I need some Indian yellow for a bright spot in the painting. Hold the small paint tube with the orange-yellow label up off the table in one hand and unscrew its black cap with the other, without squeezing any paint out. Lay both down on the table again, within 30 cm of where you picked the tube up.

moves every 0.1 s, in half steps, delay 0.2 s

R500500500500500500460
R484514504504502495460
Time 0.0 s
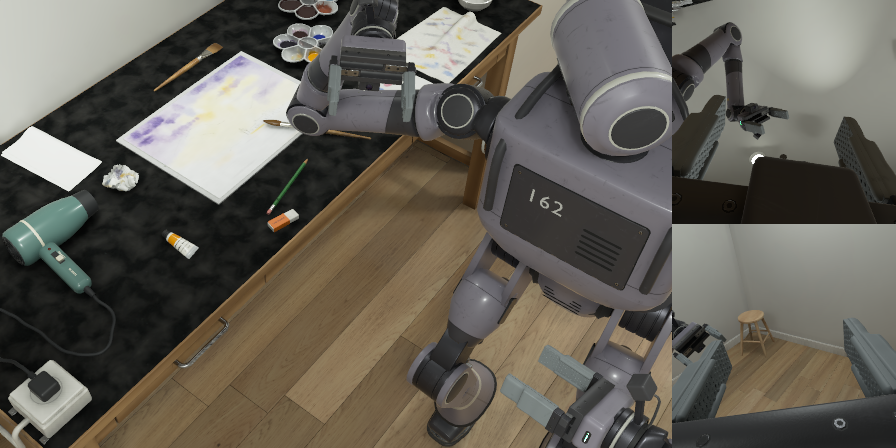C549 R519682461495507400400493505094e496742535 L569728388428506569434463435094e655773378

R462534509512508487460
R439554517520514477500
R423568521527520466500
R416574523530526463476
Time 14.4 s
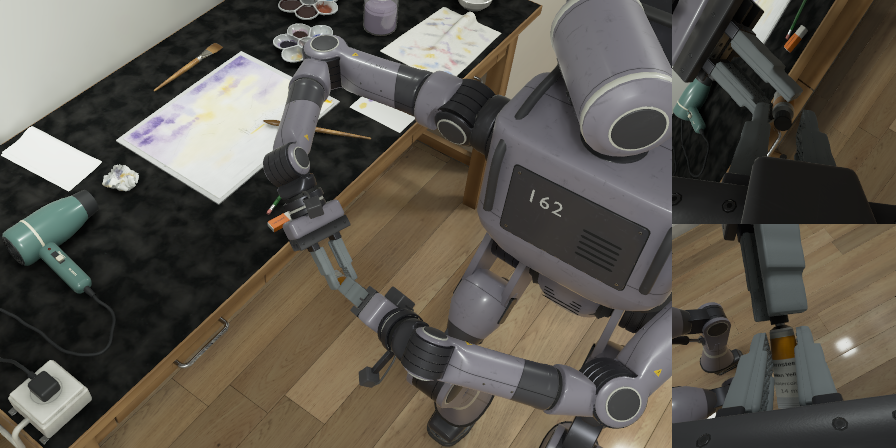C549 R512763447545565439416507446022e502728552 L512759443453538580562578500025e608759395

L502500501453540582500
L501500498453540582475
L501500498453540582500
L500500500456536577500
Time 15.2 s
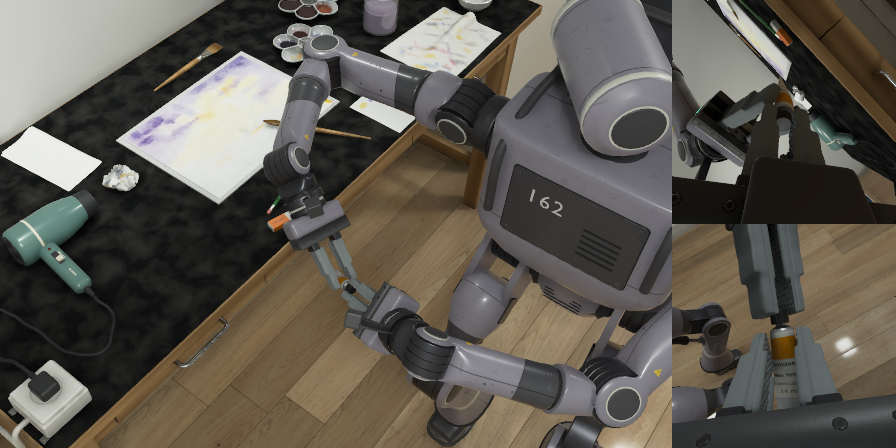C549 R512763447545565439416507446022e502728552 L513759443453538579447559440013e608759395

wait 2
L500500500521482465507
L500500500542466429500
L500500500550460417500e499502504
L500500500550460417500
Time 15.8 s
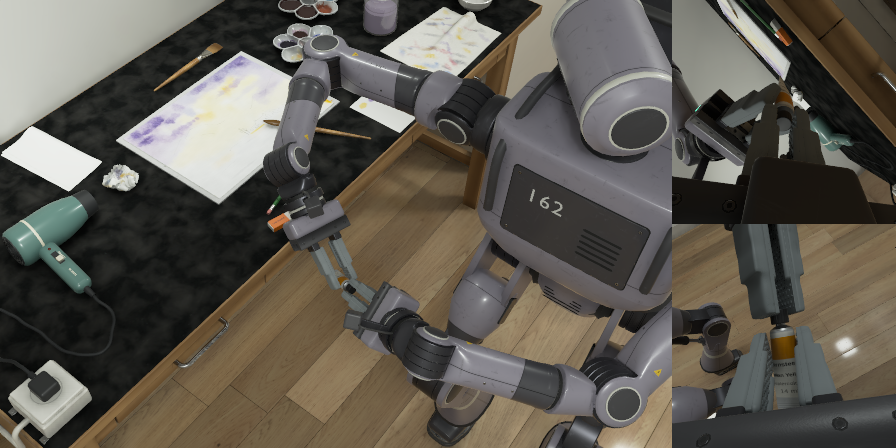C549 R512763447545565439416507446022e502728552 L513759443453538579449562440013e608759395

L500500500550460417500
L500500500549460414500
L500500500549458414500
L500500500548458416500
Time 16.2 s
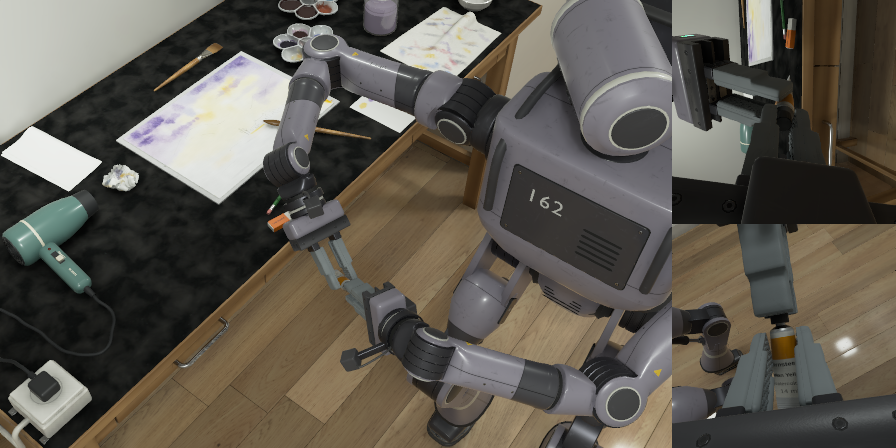C549 R512763447545565439416507446022e502728552 L513759443453537580523593470013e608759395

L501500498550460417500e499502502
L501500498550460417500
L500500500550460417500
L500500500548460416500
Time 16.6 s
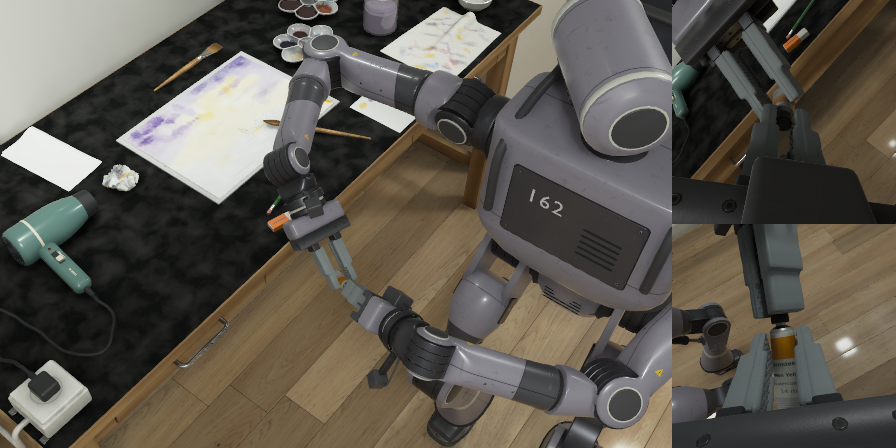C549 R512763447545565439416507446022e502728552 L513759442453538580577561517013e608758394

L500500500548460416500
L500500500550460417500e499502502
L500500500550460417500
L502500501546462422500
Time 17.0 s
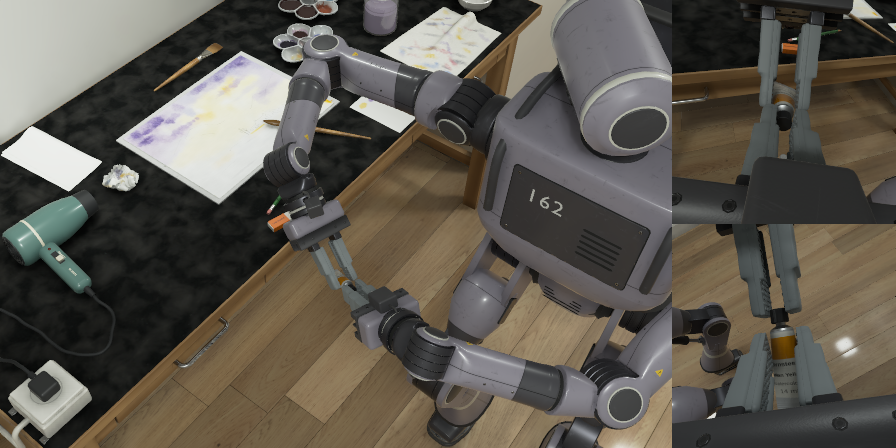C549 R512763447545565439416507446022e502728552 L513759442453538579584493554013e608758394

L503500497528476450500
L503498497510492482500
hold
L501500498
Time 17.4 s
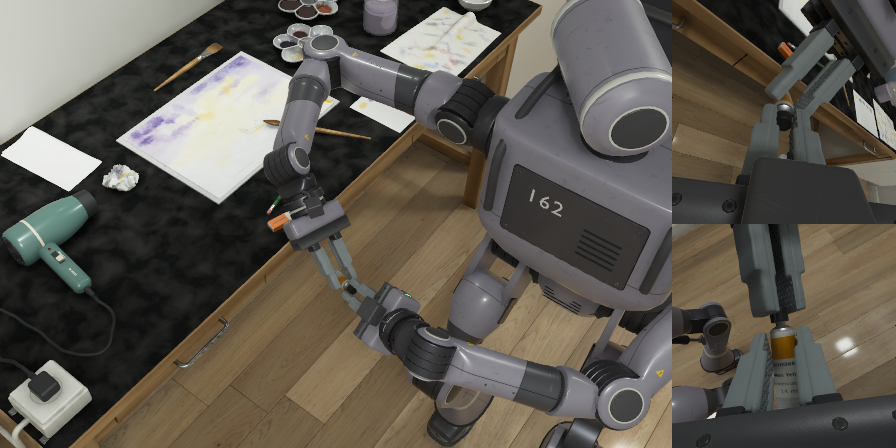C549 R512763447545565439416507446022e502728552 L513759442452538579552440560013e608758393

hold
hold
hold
Le503486484
Le503468468
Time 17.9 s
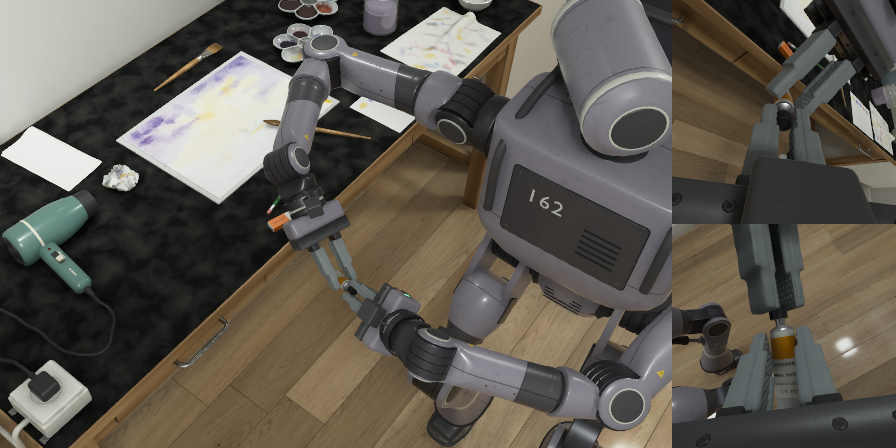C549 R512763447545565439416507446022e502728552 L513759442452538579549437560013e608758393

Le505458462
Le505456464
Le503454470
Le502452473
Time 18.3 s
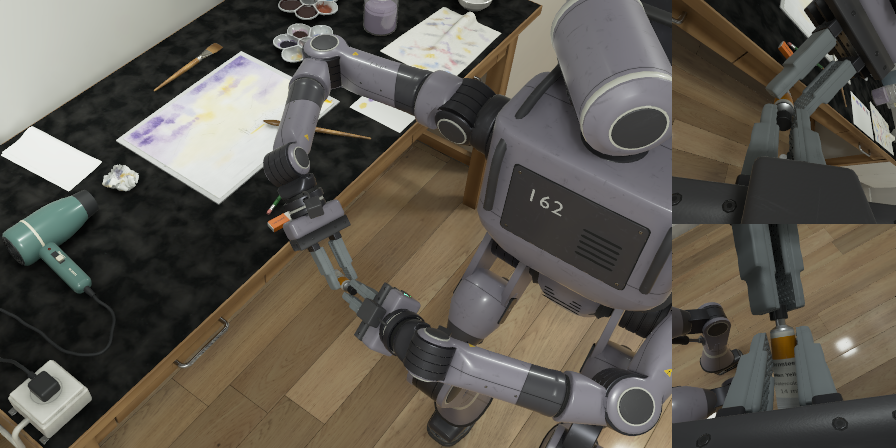C549 R512763447545565439416507446022e502728552 L513759442452538579549437560013e609752388

Le501452477
Le499454483
Le498452487
Le499454489
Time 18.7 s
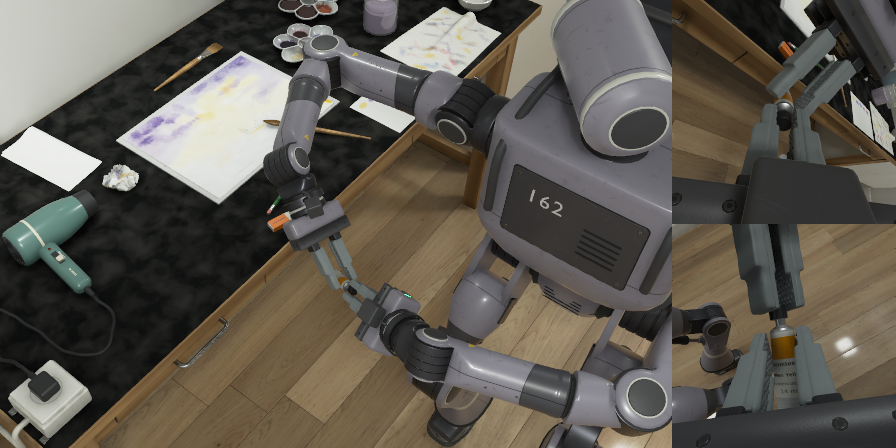C549 R512763447545565439416507446022e502728552 L513759442452538579549437560013e609742382

Le498456493
R499500502 L503496497e500464494
R496502507 L507494490e505478491
R485506514 L508494486e512490489
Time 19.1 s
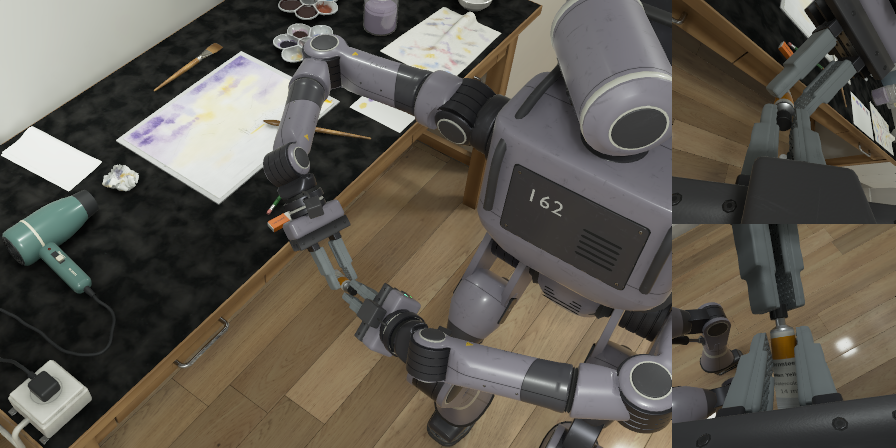C549 R512763447545565439416507446022e502728552 L513759442452538579549437560013e609732379

R467508526502500499500 L508492486502500501500e512496489
R447508536506508500500 L508490486505500504500
R431508542512518502500 L511490484508498507500
R415510546518528501500 L512488487514496510500
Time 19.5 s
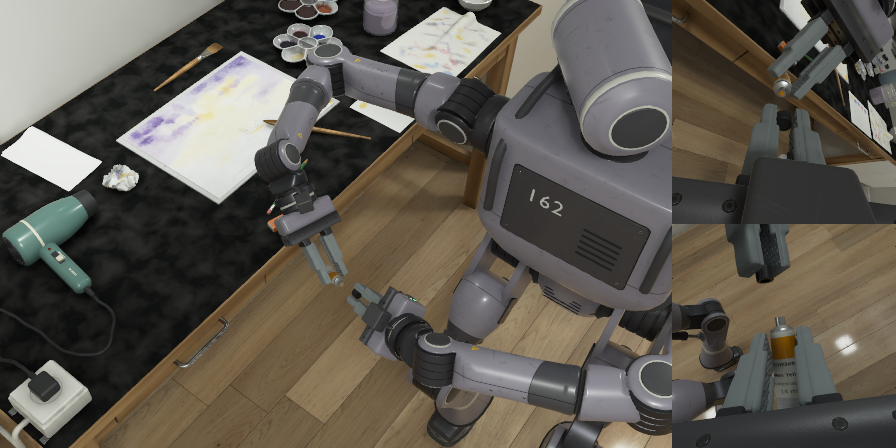C549 R506765452544566439416507447022e504734553 L515757439452537580550437560013e610729377

R400512549525540501500 L512486489516494511500
R388512554526550504500 L512488495517496511500
R383514555528558504500 L511492505517496511500
R381516556525562506500 L507496512516494511500
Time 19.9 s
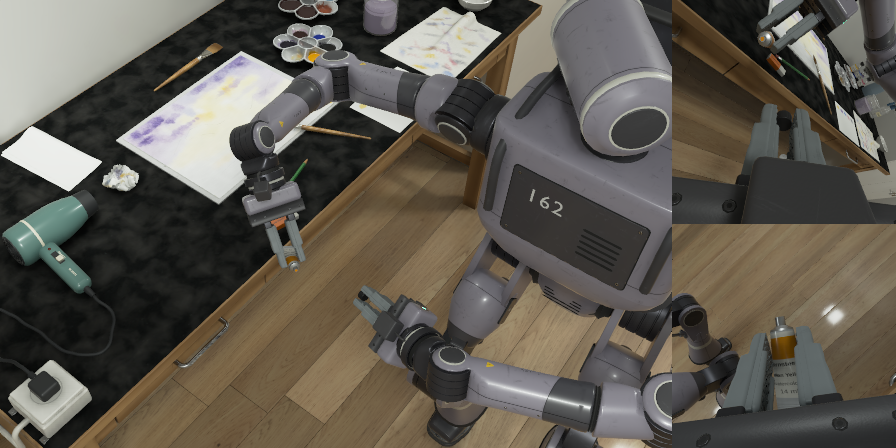C549 R486767462528575440405513471022e507739555 L517754436447526581552435555013e615734374

R377516555523566507500 L504496516515494513500
R377520555518566510500e497480503 L501498517515496513500
R380524554514564510500e494476500 L500498515517496511500
R386530554509558511500 L499498516517494511500
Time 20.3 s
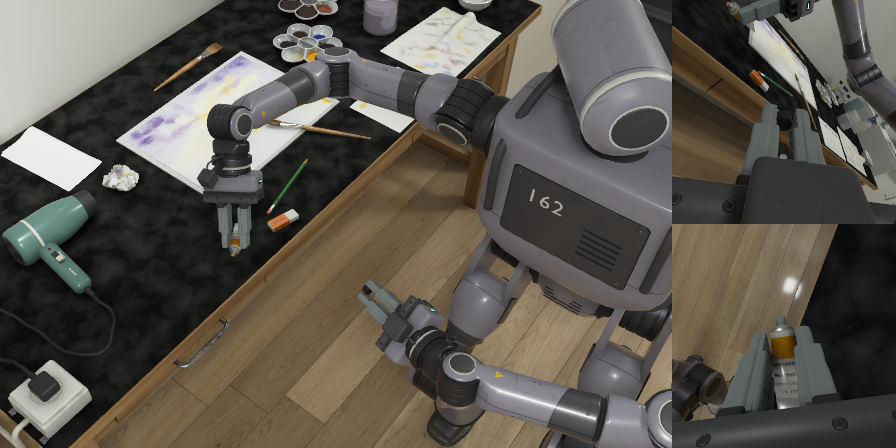C549 R464770473502585447401511513022e507738556 L519753438443513581556434550013e619743373

R394536548505550510500 L499500516515494513500
R409544540502536509500 L499500516515494513500
R429552527500520506500 L499498516516496511500
R453554517501510504500 L499500516516496511500
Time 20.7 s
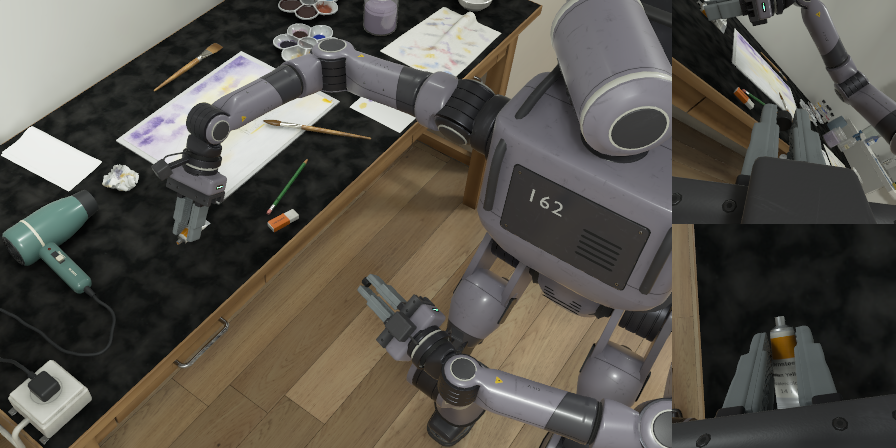C549 R437778485474588459417502556022e506733555 L519753442439495579561433543013e621754377

R472550508 L499502518516496511500
R486542504 L499500518514496510500
R493530502 L498500514512496510500
R498518499 L499500510508496507500
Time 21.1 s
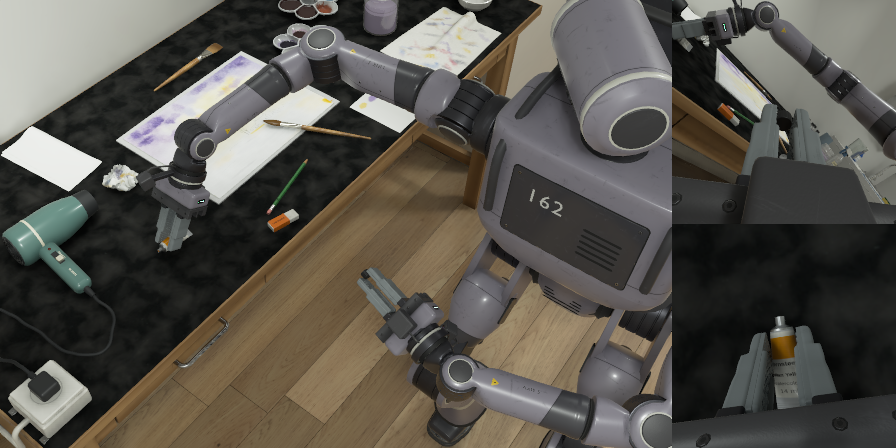C549 R428790489470587461421500562022e501724551 L518753446437481576565434537013e622764384

R500508500500500500497
L499500502500500500500
R500500500
hold
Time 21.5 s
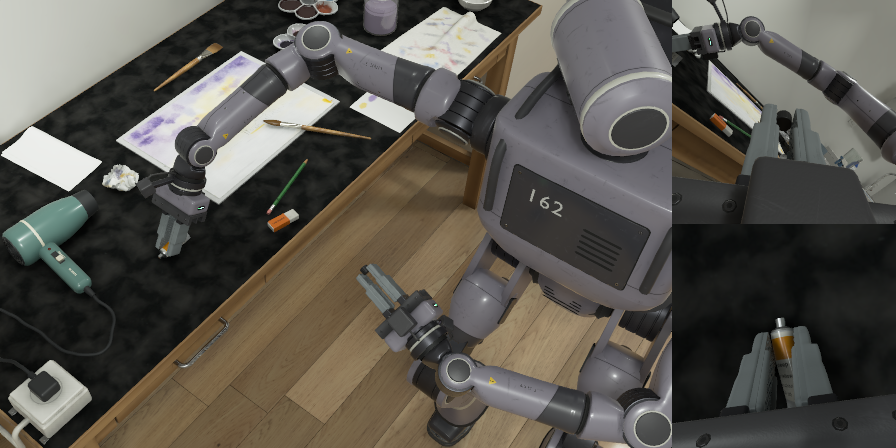C549 R428794489470587461421500562019e500719548 L518753447437475573567435536013e623769389

hold
R500500500500500500497
R500500500500500500529
hold
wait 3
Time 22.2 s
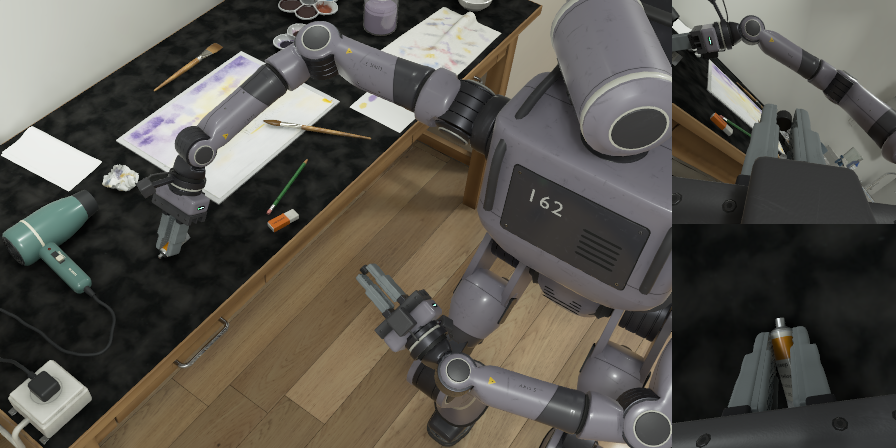C549 R428794489470587461421500562017e500719548 L518753448437476574567435536013e623769388

hold
R502492501
R508466500
R520442496497498495500
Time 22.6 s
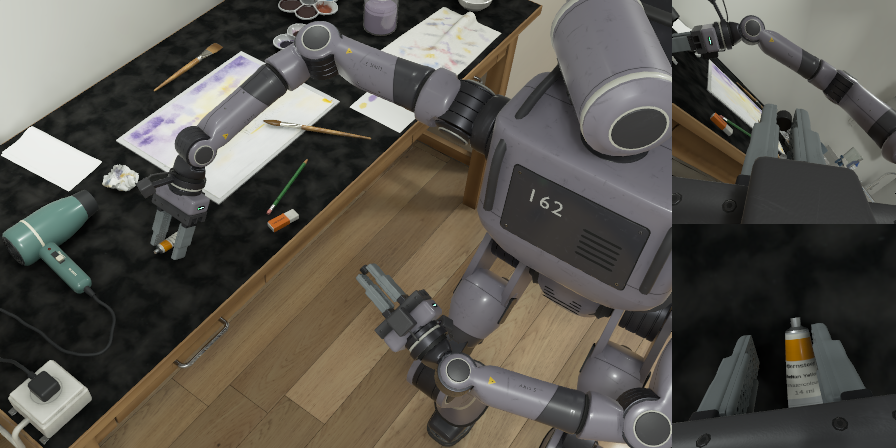C549 R428794489470587461421500562046e500719548 L518753448437476574567435536013e623769388

R542426485491494489500
R567420478483488480500
R586422471477482472500e519534514
R600430465474478467500e514526508
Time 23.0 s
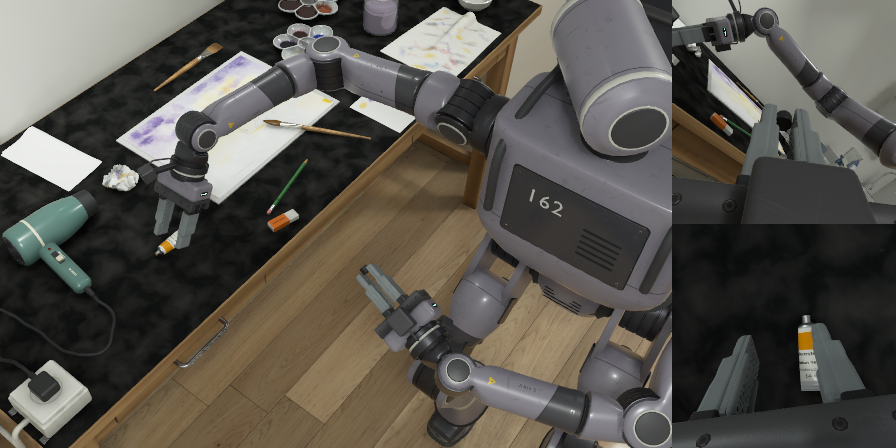C549 R432782487474587458420505560046e504732553 L518753447437476574567435536013e623769388

R610440460471474464500e513526506
R615446457468474461500
R619452458466472459500
R619456456466472459500
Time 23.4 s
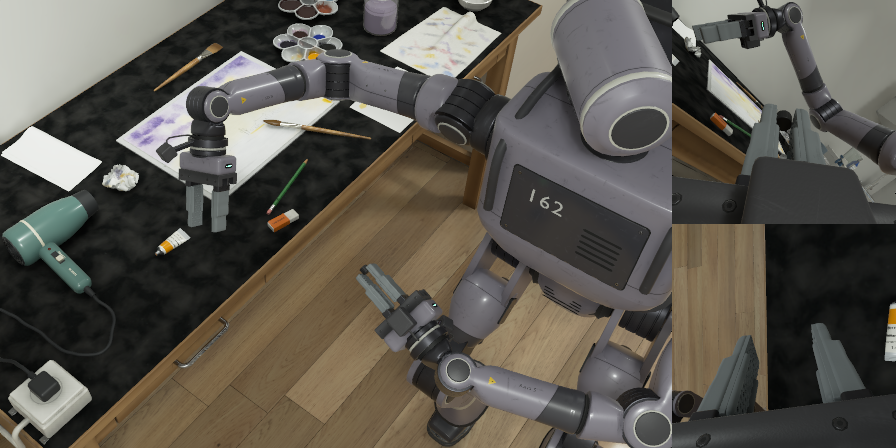C549 R453767480500580440417533544046e508740556 L518753448437476574567435536013e623769388

R618460456466472461500
R618464454468472461500
R618470454470474462500
R614476453473478465500e516536494
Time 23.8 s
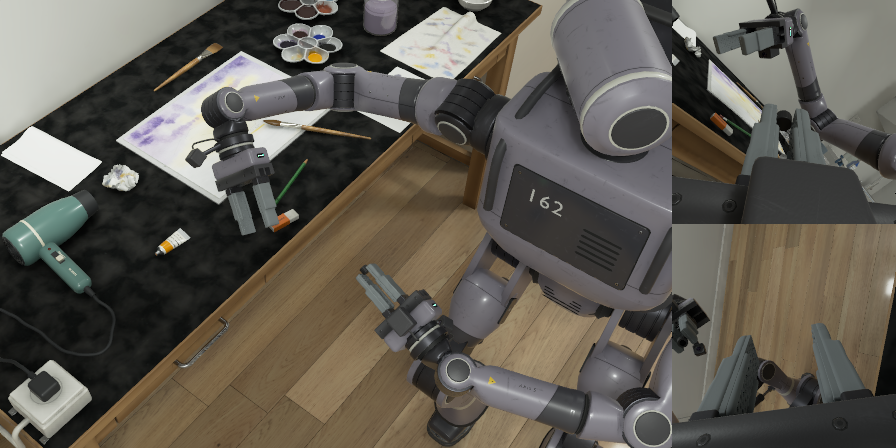C549 R478757470534558426425565516046e511748555 L518753448437476574567435536013e623769388

R604484452478480470500
R589490454484484478500
R566498459489492486500
R545504468
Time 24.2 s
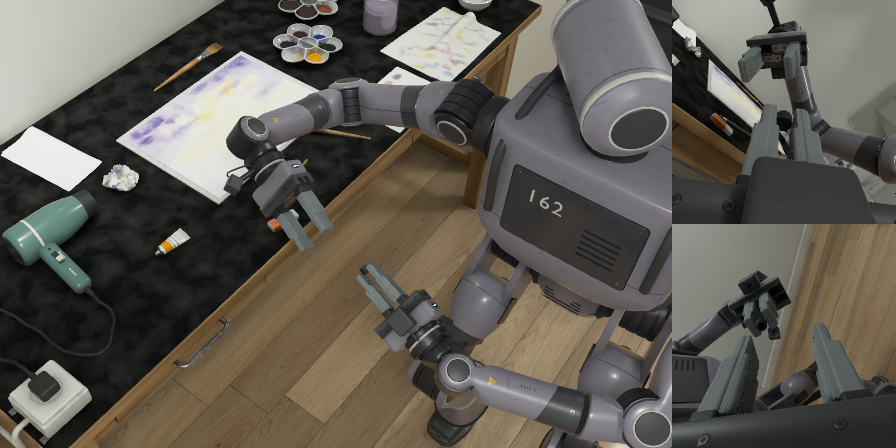C549 R503752460559531425443582490046e514756554 L518753448437476574567435536013e623769388

R522504484
R506500495
hold
hold
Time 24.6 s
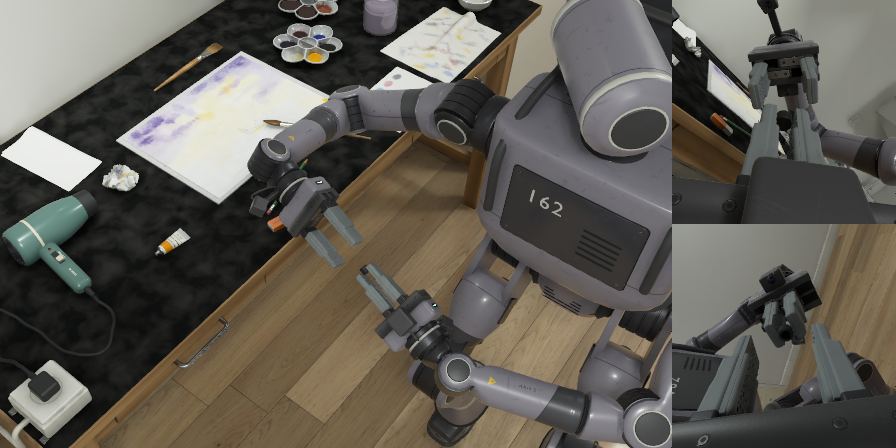C549 R513751453563524426448584484046e515758553 L518753448437476574567435536013e623769388

R511506493500500500479
R521512485
R524514482
R522512484
R517508486
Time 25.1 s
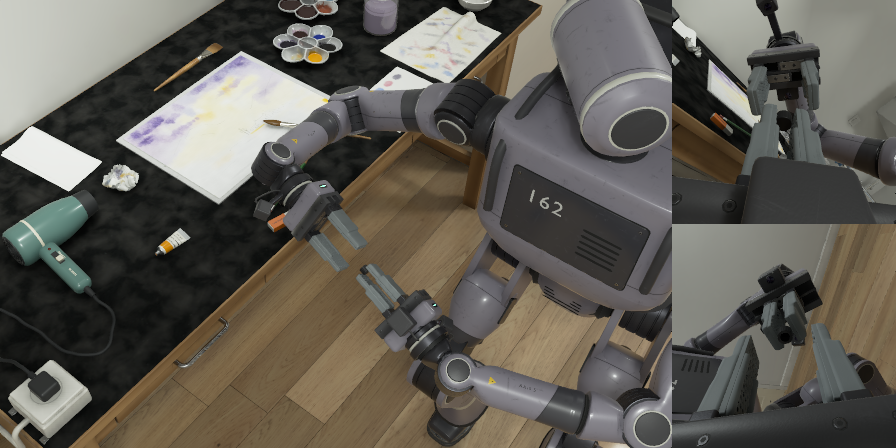C549 R516753452563524426448584484046e515759552 L518753448437476574567435536013e623769388

R512504489
R506502493
hold
R500502500
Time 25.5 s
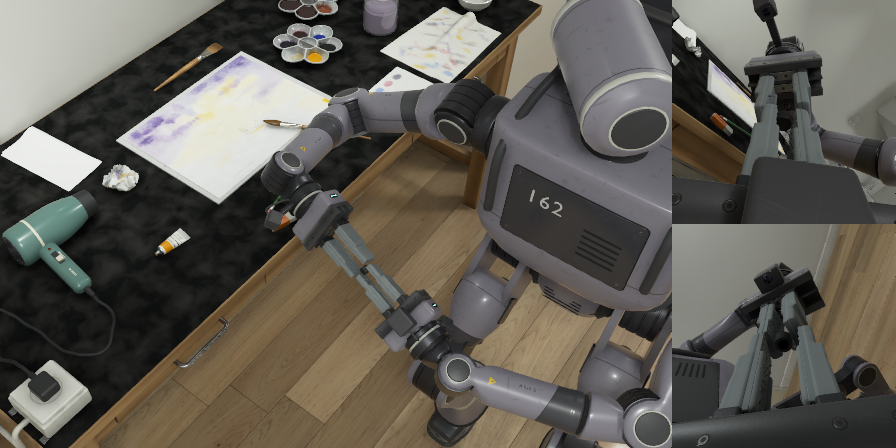C549 R519754449563524426449584484025e515760552 L518753448437476574567435536013e623769388

R500502500500500500475
hold
hold
hold
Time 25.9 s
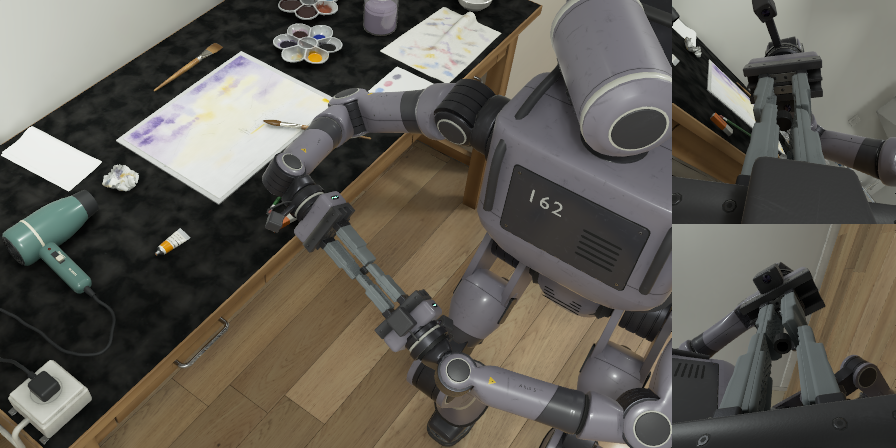C549 R520755448563524426449584484025e515760552 L518753448437476574567435536013e623769388

hold
hold
hold
hold
L500500500500500500519
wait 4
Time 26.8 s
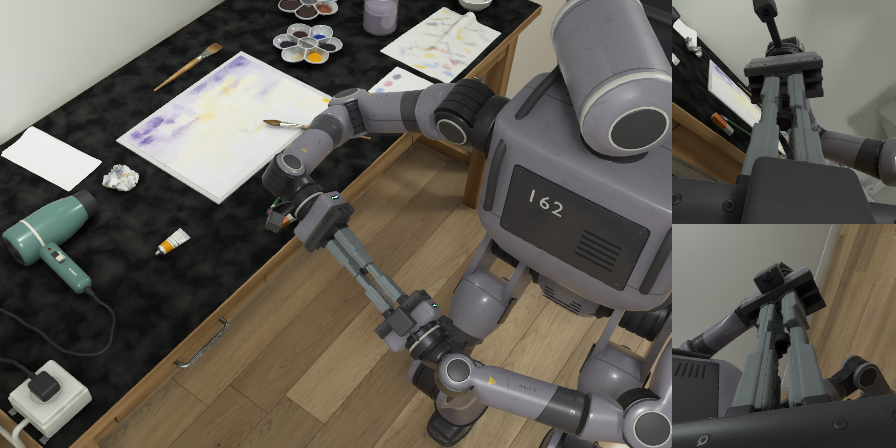C549 R520755448563524426449584484013e515760552 L518753447437476573567435536013e623769388

hold
R491498508502500501500 L509502492500500500540
R474498524503502503500 L521508477500500500540
R456500537510506509500 L535514458500500500531
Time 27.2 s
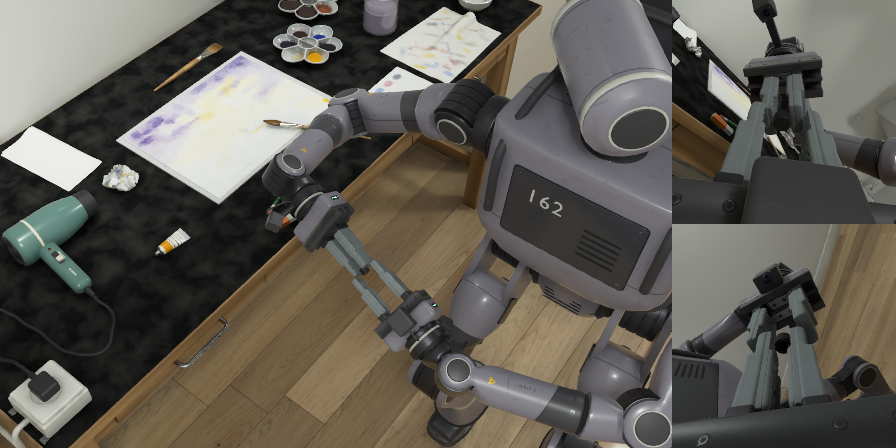C549 R520755448563524426449584484013e515760552 L518753448437476574567435536032e623769388

R441506543518514516500 L548518443
R429514550527520523500 L552520438
R416522556536528527500 L545518447
R409526559540532533500 L531512465
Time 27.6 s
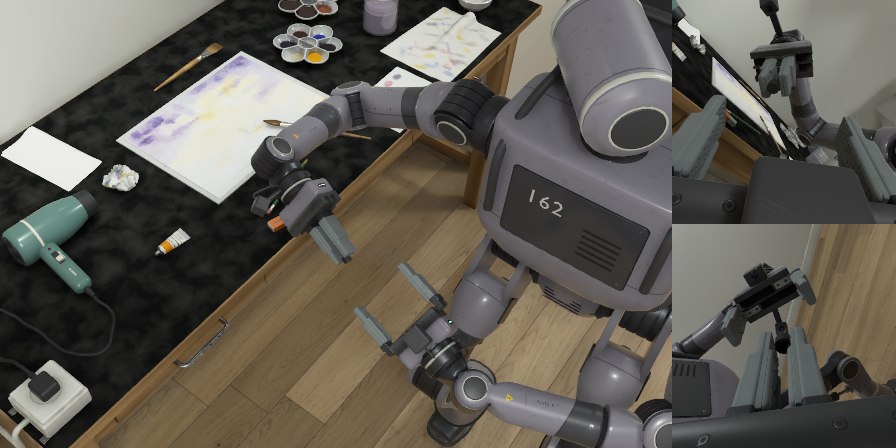C549 R511755455556534425442581493013e516757555 L525756439437476573567435536093e631770383

R408530558544534536500
R409532559543536538500 L501500496
R409536560541538537500
R409540560540540539500 L500500500
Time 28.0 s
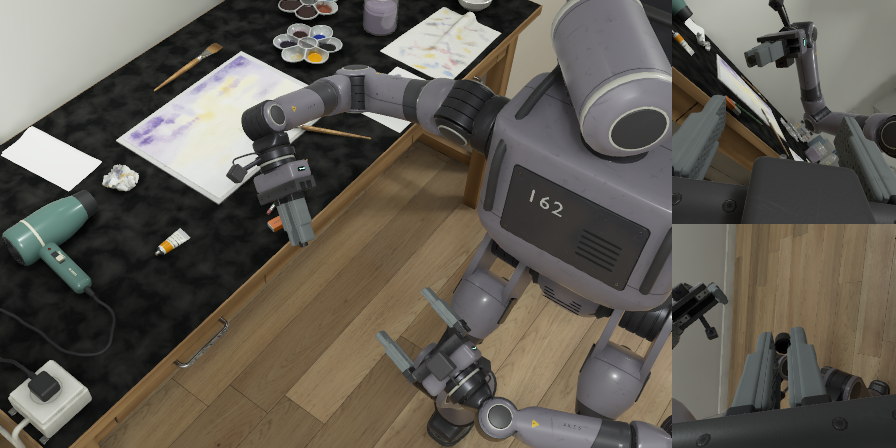C549 R491761468528565429428562529013e517750560 L532759431437476574567435536093e639771380

R406546562540540539500
R411554561537536538500
R419562555531532534500e505486510
R437566544524524526500
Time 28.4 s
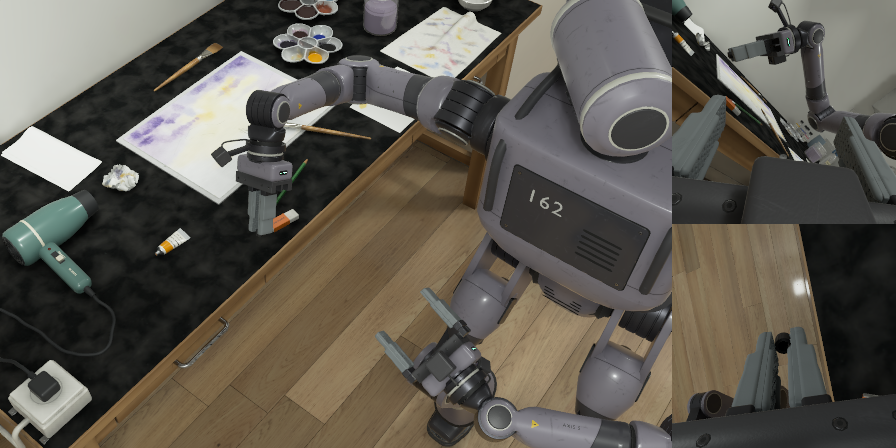C549 R471770481488586451429527565013e518747563 L532759431437476574567435536093e639771380

R457566531514514515500
R473562519506508508500
R487554509
R495542503
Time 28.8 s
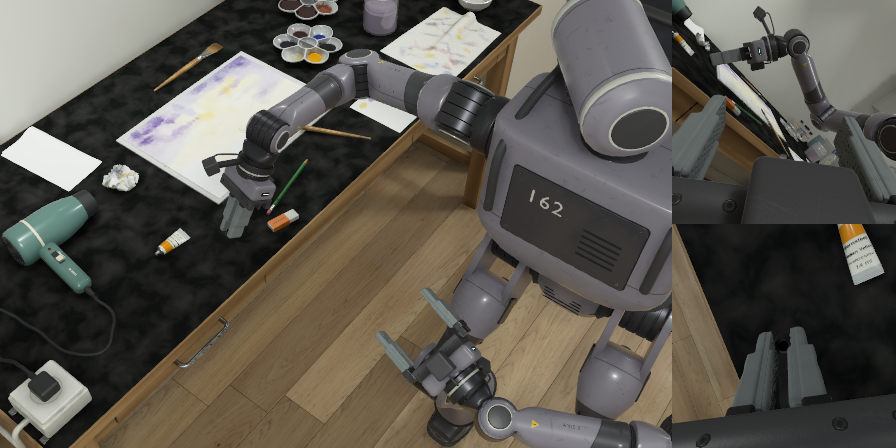C549 R457783491464589470439502579013e519745564 L532759431437476574567435536093e639771380

R498530501
R499518502
hold
R502508501
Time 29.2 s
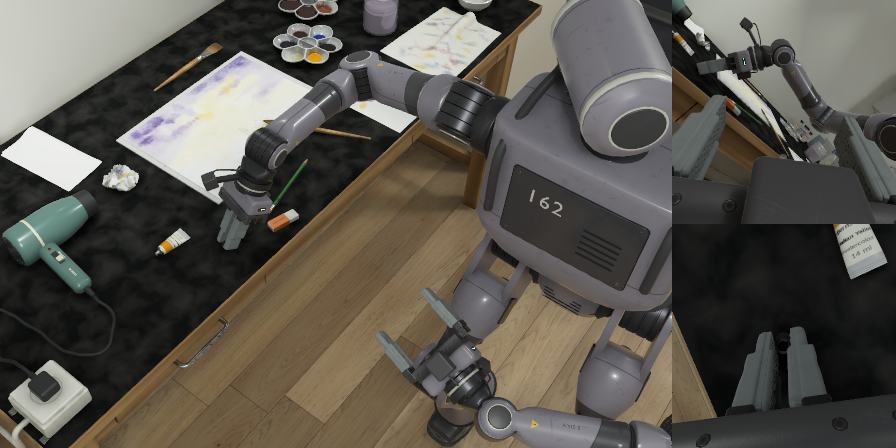C549 R456793492463588471440500580013e520747564 L532759431437476574567435536093e639771380

hold
hold
R500500500500500500500
hold
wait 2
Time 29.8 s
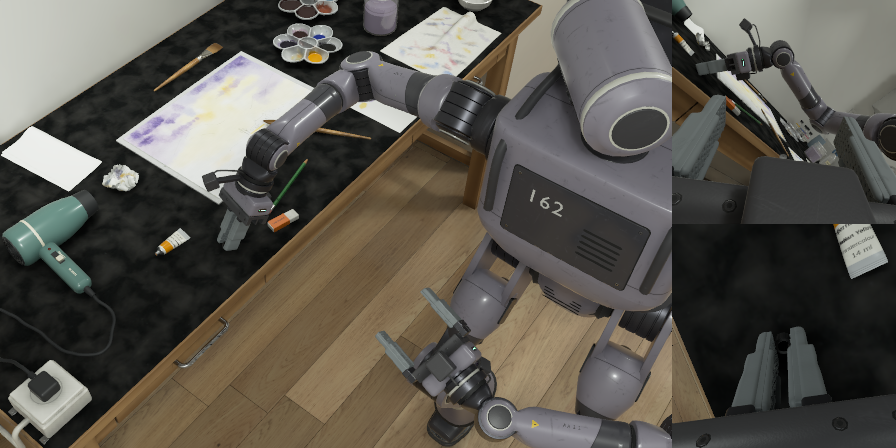C549 R456793492462588471440500580013e521747565 L532759431437476574567435536093e639771380

R500502500500500500517
hold
hold
hold
hold
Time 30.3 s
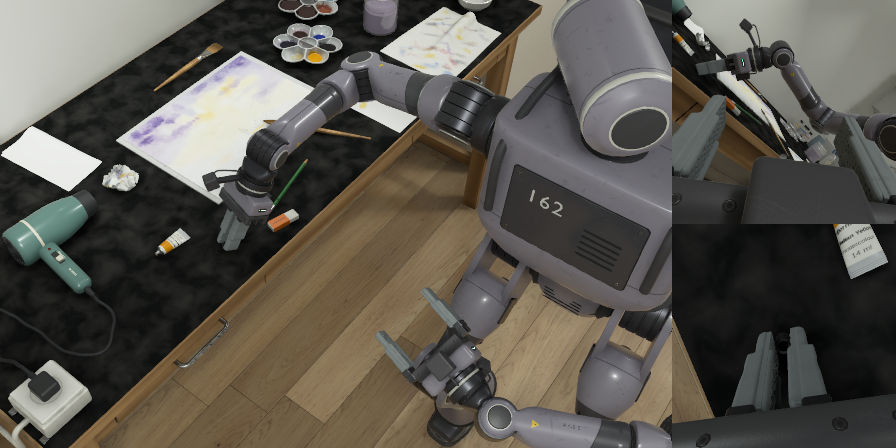C549 R456793492462588471440500580027e521747565 L532759431437476574567435536093e639771380

hold
R500492500501500498500
R502478501
R506458500502500501521
R514438502504502501500
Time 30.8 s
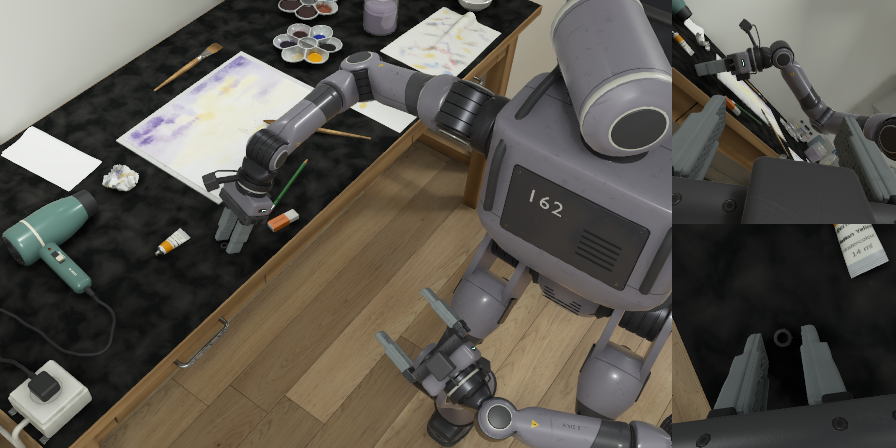C549 R456793492462588471440500580030e521747564 L532759431437476574567435536093e639771380

R520422504506504502540
R526416504509504505540
R530422505509504505537
R528436504507504504500
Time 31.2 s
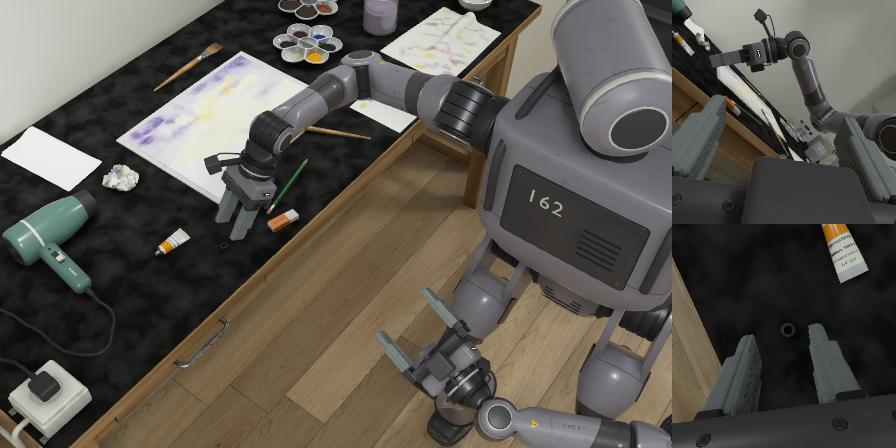C549 R458780493461588474441497581057e520746564 L532759431437476574567435536093e639771380

R520456504
R510480503
hold
hold
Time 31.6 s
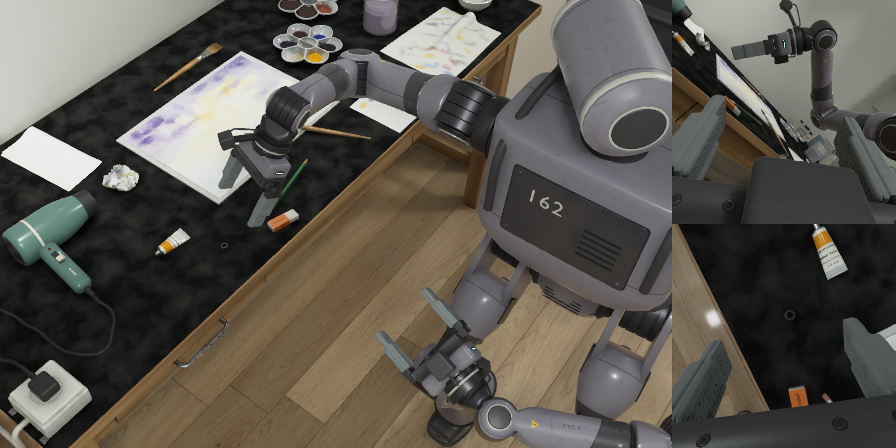C549 R464766494457588480443491582094e518745564 L532759431437476574567435536093e639771380

hold
hold
hold
hold
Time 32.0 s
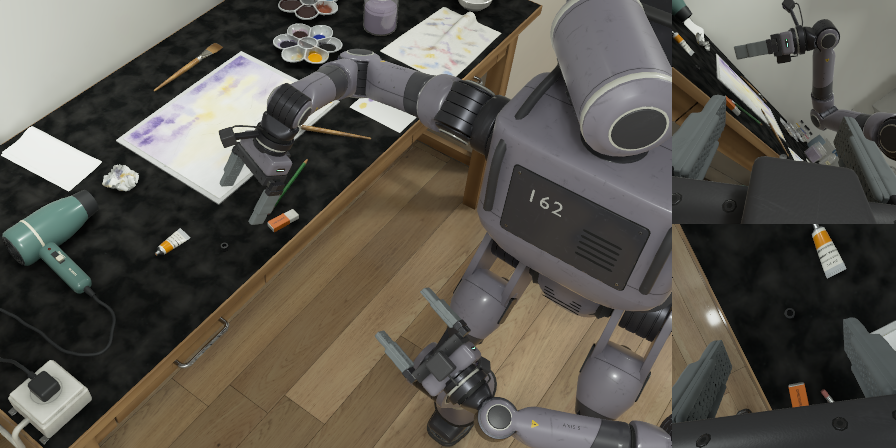C549 R464765494457588480443491582094e518745564 L532759431437476574567435536093e639771380

hold
hold
hold
hold
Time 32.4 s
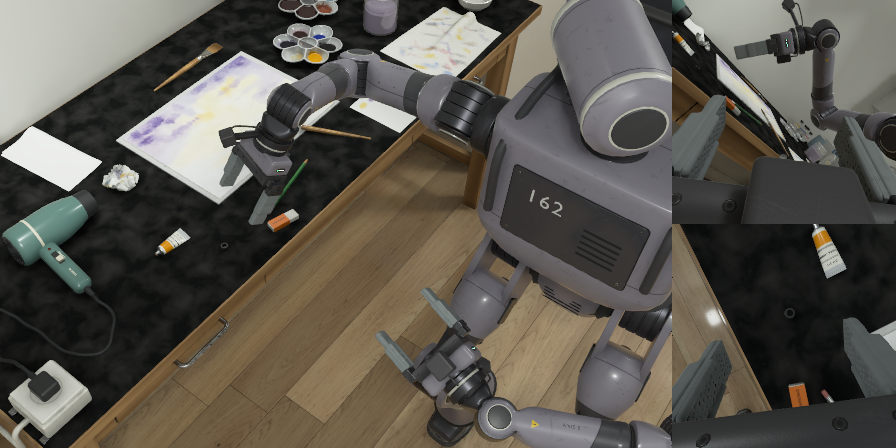C549 R464765494457588480443491582094e518745564 L532759431437476574567435536093e639771380

done
